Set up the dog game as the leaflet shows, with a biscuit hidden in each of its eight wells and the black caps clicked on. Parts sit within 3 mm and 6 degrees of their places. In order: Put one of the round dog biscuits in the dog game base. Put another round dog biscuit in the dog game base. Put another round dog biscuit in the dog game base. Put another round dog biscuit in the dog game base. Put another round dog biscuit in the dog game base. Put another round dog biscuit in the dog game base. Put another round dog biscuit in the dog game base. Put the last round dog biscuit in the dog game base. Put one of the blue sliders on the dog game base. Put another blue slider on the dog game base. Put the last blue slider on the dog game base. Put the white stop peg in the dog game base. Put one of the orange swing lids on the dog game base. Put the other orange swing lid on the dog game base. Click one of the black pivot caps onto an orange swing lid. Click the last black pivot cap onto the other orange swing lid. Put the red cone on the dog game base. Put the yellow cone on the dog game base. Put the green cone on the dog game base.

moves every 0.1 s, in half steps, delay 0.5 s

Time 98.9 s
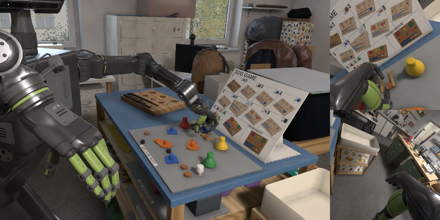C521 R470566341500600500597500475096t515488623i521606624m504606625r487607622l472604602e398562307 L548623505500600500413500450019t517477607i517429608m507457574r490460566l479461559e476559548

hold
Lt500495499i500505500
hold
Li500505500
Lt500498500i500505500
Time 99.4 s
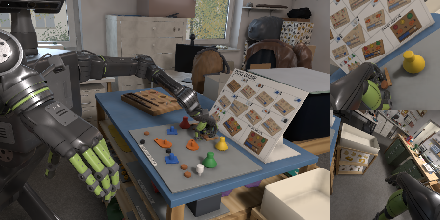C521 R470566341500600500597500475096t515488623i521606624m504606625r487607622l472604602e398562307 L549629506500600500413500450019t517477607i517429608m507457574r490460566l479461559e476562547

L498498501i500505500
Li500501500
Lt500500499i500501499r500500499
Lm500500498r500500497l500499498
Lt500498499i500504499m500500497
Lm500500497r500500497l500500497
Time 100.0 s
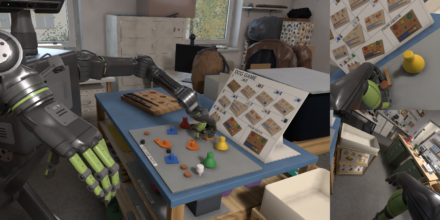C521 R470566341500600500597500475096t515488623i521606624m504606625r487607622l472604602e398562307 L549629506500600500413500450011t517472606i518436608m507457574r490460566l479461559e476562547

Li500503499m500500497r500499498l500500498
Lr500499498
Lm500499498l500499499
L498496501
L498478501
